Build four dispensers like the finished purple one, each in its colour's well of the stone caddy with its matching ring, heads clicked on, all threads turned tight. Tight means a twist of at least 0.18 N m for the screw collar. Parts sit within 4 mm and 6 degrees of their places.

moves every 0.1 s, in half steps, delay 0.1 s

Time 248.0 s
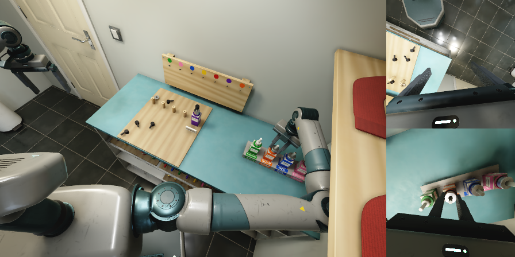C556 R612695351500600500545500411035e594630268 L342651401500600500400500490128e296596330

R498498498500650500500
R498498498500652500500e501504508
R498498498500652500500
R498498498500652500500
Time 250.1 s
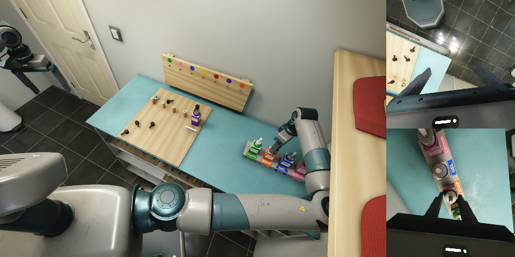C556 R612695351500600500424500435046e594629268 L342651401500600500401500490128e296597330

R498498498500348500500
R498496498500348500500
R498496498500348500500
R498496498500348500500e500502502
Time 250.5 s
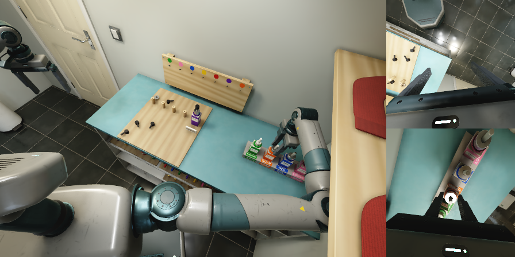C556 R612695351500600500497500400046e594630268 L342651401500600500400500490128e296596330

R498496498500348500500
R498498498500348500500
R498498498500348500500e501504506
R498498498500348500500
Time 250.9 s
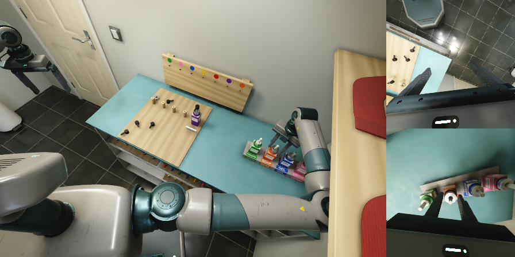C556 R612695351500600500573500432046e594630268 L342651401500600500400500490128e296597330

R498498498500348500500
R498498498500348500500
R498498498500348502500e500504502
R498496498500348502500
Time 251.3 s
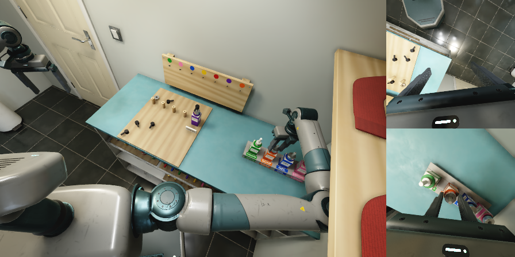C556 R612695351500600500598500520046e594630268 L342651401500600500400500490128e296596330

R498496498500348500500
R498496498500348500500
R498498498500348500500e501506506
R498496498500348500500
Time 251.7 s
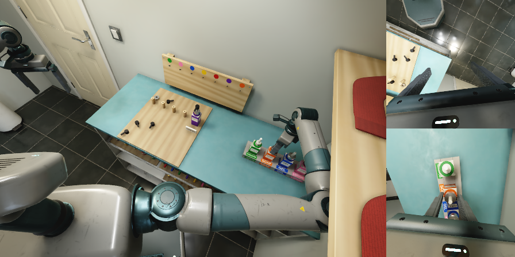C556 R612695351500600500550500586046e594630268 L342651401500600500400500490128e296596330

R498496498500348500500
R498498498500348500500
R498498498500348500500
R498498498500356500500e500502502
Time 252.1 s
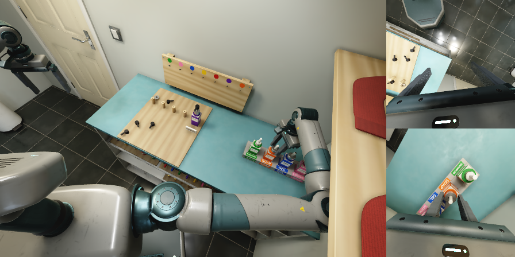C556 R612695351500600500479500598046e594630268 L342651401500600500400500490128e296596330

R498496498500394500500
hold
R498496498500474500500
hold
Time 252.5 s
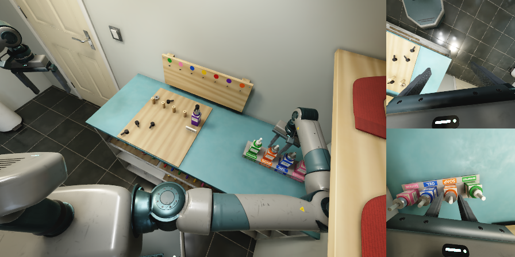C556 R612695351500600500424500565046e594630268 L342651401500600500400500490128e296596330

hold
hold
R498498498500504500484
R498500498500516500500
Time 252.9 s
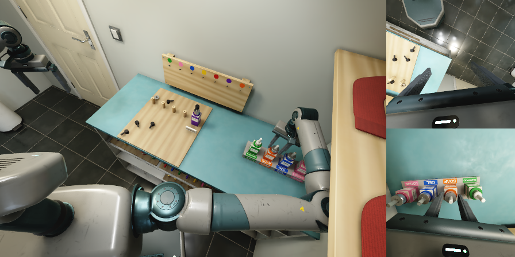C556 R612695351500600500422500563046e594630268 L342651401500600500400500490128e296596330

R498500498500554500500
R498500498500596500500e500502502
R498500498500626500500
R498500498500642500493
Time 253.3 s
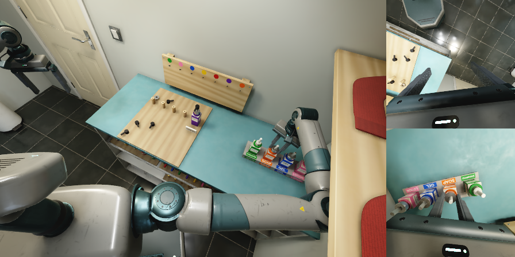C556 R612695351500600500446500584035e594630268 L342651401500600500400500490128e296597330

R498500498500648500500e501504506
R498500498500650500500
R498500498500652500500
R498500498500650500500
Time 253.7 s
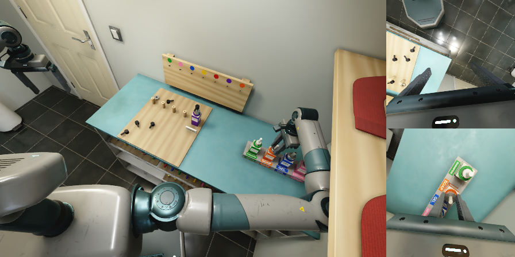C556 R612695351500600500514500599035e594630268 L342651401500600500400500490128e296596330

R498500498500650500500e500500502
R498500498500650500500
R498500498500650500500
R498500498500650500500e501504506
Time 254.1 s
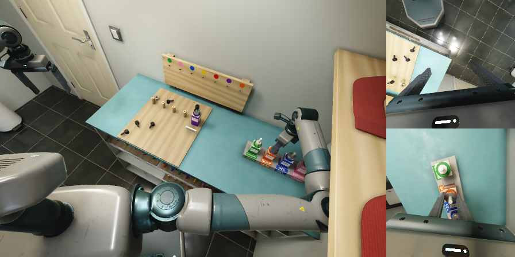C556 R612695351500600500583500556035e594630268 L342651401500600500401500490128e296597330

R498500498500650500500
R498500498500650500500
R498500498500650500500
R498500498500650500500e500500502
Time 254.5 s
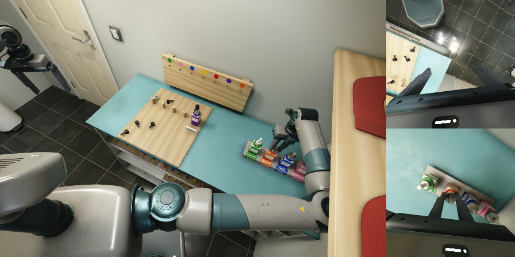C556 R612695351500600500597500477035e594630268 L342651401500600500400500490128e296596330

R498500498500650500500
R498500498500650500500
R498500498500650500500e501506506
R498500498500650500500
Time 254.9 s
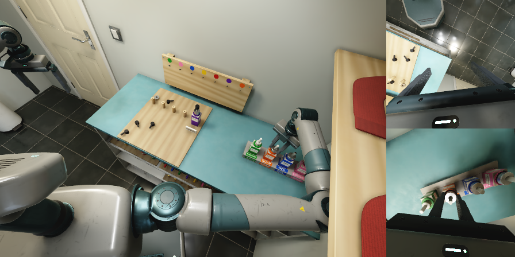C556 R612695351500600500548500412035e594629267 L342651401500600500400500490128e296597330

R498500498500650500500
R498500498500648500500
R498500498500632500500
R498500498500612500500
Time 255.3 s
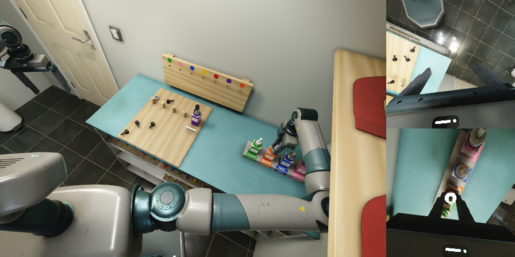C556 R612695351500600500468500405035e594630268 L342651401500600500400500490128e296596330

R498500498500594500500e500502502
R498498498500582500500
R500498496500572500500
R500498496500562500500
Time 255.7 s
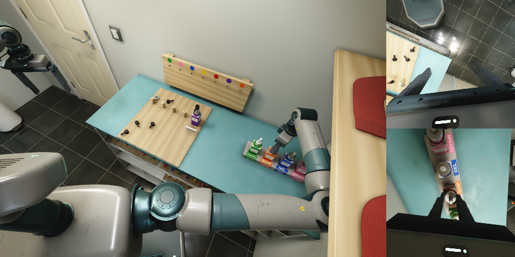C556 R612695351500600500422500437036e594629268 L341651401500600500401500490128e296597330

R498498496500544500500
R498498498
hold
hold
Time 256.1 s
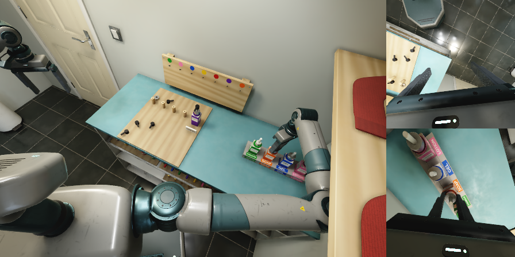C556 R612695351500600500408500460035e594629267 L342651401500600500400500490128e296597330

hold
hold
R498498500500502500517
hold
hold
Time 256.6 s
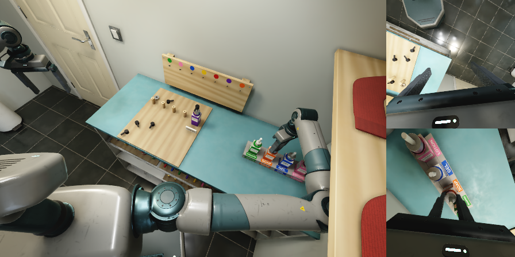C556 R612695351500600500408500461037e594629268 L342651401500600500400500490128e296597330

hold
R496482498
R494454499
R479424510500496500500
